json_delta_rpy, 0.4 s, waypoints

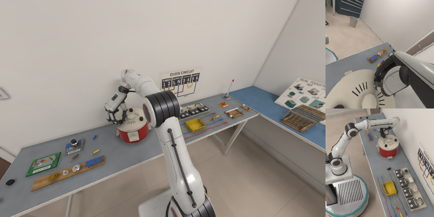R 610 183 177, -2 -1 -100, -37 93 0, 17, tips 21 46 176, 34 84 178, 8 85 177, -15 61 79, -31 60 73. Camera 22 124 682, 73 -30 -61, -38 -92 0

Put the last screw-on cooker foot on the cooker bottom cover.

{"arm": {"position": {"x": -0.6, "y": -0.5, "z": -0.1}, "rotation": {"roll": 0.2, "pitch": -0.5, "yaw": -33.9}, "grip": 0.01, "thumb": {"thumb_x": 2.3, "thumb_y": 15.9, "thumb_z": -5.0}, "index": {"index_x": -2.2, "index_y": -10.6, "index_z": -3.2}, "middle": {"middle_x": 0.1, "middle_y": -6.1, "middle_z": -2.1}, "ring": {"ring_x": -0.4, "ring_y": 0.5, "ring_z": -0.4}, "little": {"little_x": 0.7, "little_y": -0.1, "little_z": 0.0}}}
